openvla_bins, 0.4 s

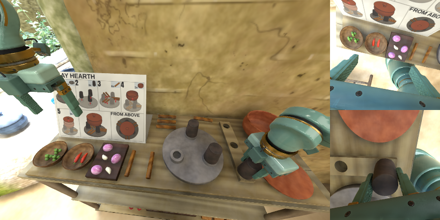R 292 194 395, -1 75 67, 18 66 -73, 47. L -298 1 318, 0 75 66, 100 5 -6, 110. Base. Head 5 41. Camera 1282, 0 -75 -66

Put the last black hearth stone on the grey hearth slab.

127 122 123 128 128 128 86 128 128 128 128 128 128 255 128 128 128 128 128
